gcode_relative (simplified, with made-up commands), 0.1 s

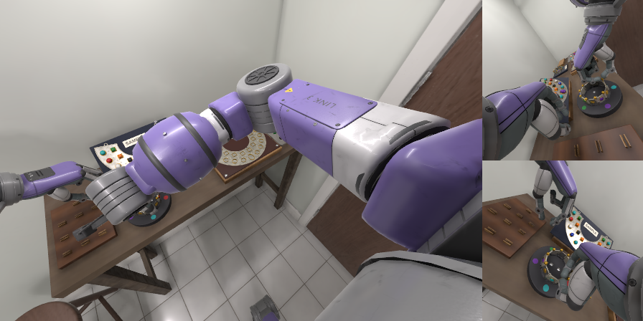R 458 35 45, -7 -9 -99, 100 0 -7, 0, tips 17 37 107, 19 53 108, 7 43 66, -10 42 58. L 559 145 74, 7 -19 -98, -31 93 -20, 15, tips 15 -32 124, 23 -62 125, 6 -62 125, -10 -40 66. Base. Head -34 52. Camera 148 -42 509, 51 -34 -79, -56 -83 0

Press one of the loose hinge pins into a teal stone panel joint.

T1 G91 G1 X0.3 Y0.2 Z-1.9
T1 M100 (thumb) 0.6 2.5 -2.0
T1 M100 (index) 0.5 -2.0 -2.0
T2 G91 G1 X0.0 Y0.0 Z0.0 A0.0 B0.0 C0.0 S14.3
